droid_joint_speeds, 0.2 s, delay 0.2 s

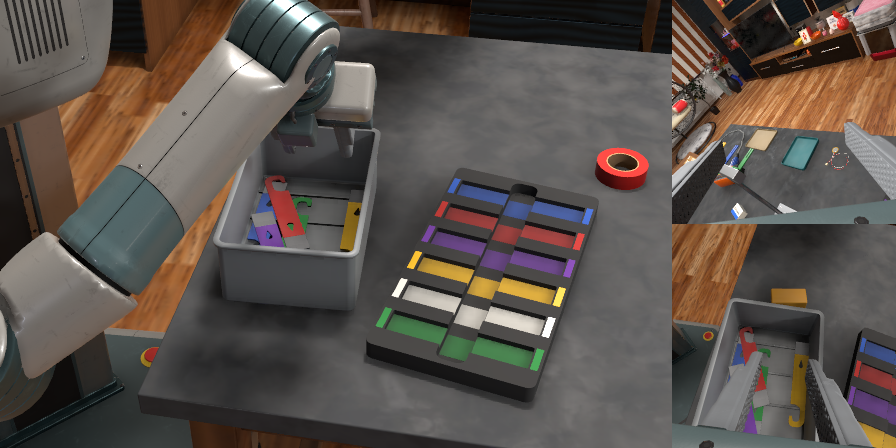R joints 67 -4 -61 102 -86 92 -33, 370 224 138, -43 44 -79, 72 70 0, 47. L joints 35 85 23 141 -103 85 21, 473 441 449, 94 1 -34, -15 -89 -43, 128. Torso joints 610. Camera 1078 -298 738, -62 47 -63, 62 79 -1

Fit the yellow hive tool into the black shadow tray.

[0.19, -0.20, -0.33, -0.13, -0.26, 0.14, 0.13, 1.00, 0.00, -0.01, 0.00, 0.00, 0.00, 0.00, 0.00, 0.00, 0.000]
